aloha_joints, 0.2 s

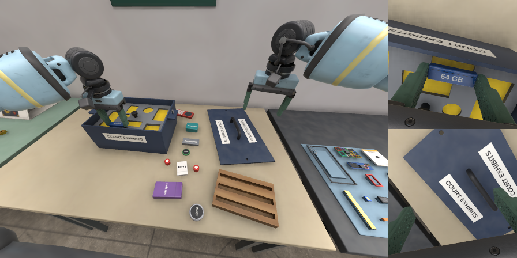R joints 133 27 -95 70 -78 97 -123, 609 -195 1042, 0 0 -100, 26 97 0, 104. L joints 127 53 -91 90 96 -96 37, 547 338 987, 0 0 -100, 1 100 0, 61. Torso joints 395. Base. Head 6 43. Camera 201 8 1304, 73 7 -68, 10 -100 0
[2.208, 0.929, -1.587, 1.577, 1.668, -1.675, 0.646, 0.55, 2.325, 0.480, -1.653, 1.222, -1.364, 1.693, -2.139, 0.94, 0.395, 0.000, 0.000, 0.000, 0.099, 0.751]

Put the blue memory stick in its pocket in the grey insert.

[2.203, 0.931, -1.587, 1.579, 1.665, -1.670, 0.643, 0.47, 2.325, 0.479, -1.653, 1.222, -1.364, 1.693, -2.139, 0.94, 0.395, 0.000, 0.000, 0.000, 0.098, 0.751]
